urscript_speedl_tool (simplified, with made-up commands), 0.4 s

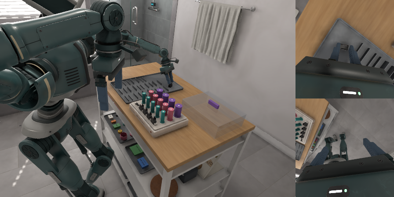R -89 283 463, 0 100 0, -18 0 -98, 110. L 193 614 1216, 33 91 -26, -62 0 -79, 28. Base. Camera 662, 2 53 85, 100 -5 0

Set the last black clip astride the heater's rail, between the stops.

right: speedl(in_tool([0.000, 0.000, 0.000, 0.00, 0.00, 0.00]), a=5)
right: rq_move(0)
left: speedl(in_tool([-0.003, -0.001, 0.008, 0.00, 0.00, 0.00]), a=5)
left: rq_move(190)
set_base([0.000, 0.000, 0.000])
